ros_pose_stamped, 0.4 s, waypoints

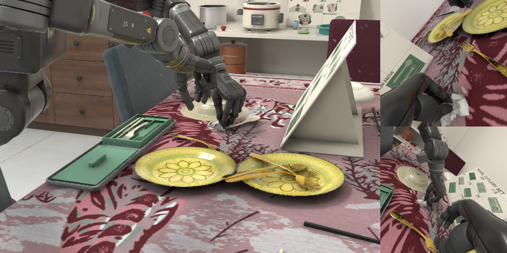R 455 -169 878, 13 16 -98, 60 77 21, 24, tips 15 27 125, 24 66 126, 6 66 125, -10 41 66, -22 39 60. L 531 4 766, -1 -1 -100, -65 76 0, 0, tips 19 -40 125, 26 -51 126, 6 -43 124, -10 -43 56, -22 -42 52. Base. Camera 479 -1302 1197, -3 95 -32, 100 3 -1
right_pose: {position: {x: 0.4549, y: -0.1693, z: 0.8784}, orientation: {x: 0.323, y: 0.941, z: 0.099, w: 0.034}}
right_gripper: {position: 0.0235}
right_thumb: {thumb_x: 0.0153, thumb_y: 0.0275, thumb_z: 0.1249}
right_index: {index_x: 0.0242, index_y: 0.0659, index_z: 0.1257}
right_middle: {middle_x: 0.0060, middle_y: 0.0661, middle_z: 0.1255}
right_ring: {ring_x: -0.0096, ring_y: 0.0406, ring_z: 0.0661}
right_little: {little_x: -0.0215, little_y: 0.0392, little_z: 0.0599}
left_pose: {position: {x: 0.5309, y: 0.0037, z: 0.7665}, orientation: {x: 0.348, y: -0.937, z: 0.002, w: 0.004}}
left_gripper: {position: 0.0000}
left_thumb: {thumb_x: 0.0188, thumb_y: -0.0396, thumb_z: 0.1254}
left_index: {index_x: 0.0258, index_y: -0.0508, index_z: 0.1259}
left_middle: {middle_x: 0.0062, middle_y: -0.0435, middle_z: 0.1236}
left_ring: {ring_x: -0.0102, ring_y: -0.0428, ring_z: 0.0562}
left_little: {little_x: -0.0217, little_y: -0.0417, little_z: 0.0515}
base: {forward: 0.0000, left: 0.0000, turn_left: 0.000}

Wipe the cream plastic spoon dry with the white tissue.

right_pose: {position: {x: 0.4551, y: -0.1694, z: 0.8782}, orientation: {x: 0.323, y: 0.941, z: 0.098, w: 0.034}}
right_gripper: {position: 0.0234}
right_thumb: {thumb_x: 0.0154, thumb_y: 0.0275, thumb_z: 0.1249}
right_middle: {middle_x: 0.0068, middle_y: 0.0662, middle_z: 0.1254}
right_ring: {ring_x: -0.0097, ring_y: 0.0409, ring_z: 0.0662}
right_little: {little_x: -0.0213, little_y: 0.0392, little_z: 0.0602}
left_pose: {position: {x: 0.5120, y: -0.0128, z: 0.7652}, orientation: {x: 0.348, y: -0.938, z: 0.002, w: 0.004}}
left_thumb: {thumb_x: 0.0158, thumb_y: -0.0516, thumb_z: 0.1214}
left_index: {index_x: 0.0227, index_y: -0.0431, index_z: 0.1236}
left_middle: {middle_x: 0.0061, middle_y: -0.0427, middle_z: 0.1233}
left_ring: {ring_x: -0.0103, ring_y: -0.0428, ring_z: 0.0558}
left_little: {little_x: -0.0213, little_y: -0.0410, little_z: 0.0512}
base: {forward: 0.0000, left: -0.0001, turn_left: 0.000}
